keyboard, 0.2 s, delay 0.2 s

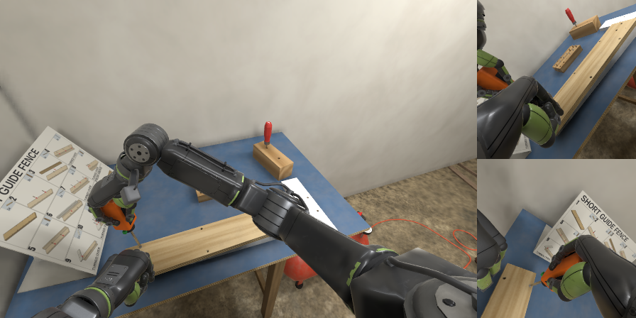R -276 435 319, -2 100 3, -99 -2 -17, 21, tips 14 29 123, 23 53 121, 0 77 127, -13 74 122, -30 69 109. L -195 509 218, 5 96 26, -13 26 -96, 0, tips 21 -44 80, 17 -48 124, 6 -44 75, -10 -40 66, -22 -38 59. Base. Camera 1448, 0 62 78, 100 0 0

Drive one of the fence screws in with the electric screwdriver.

R> f1 s1 x15
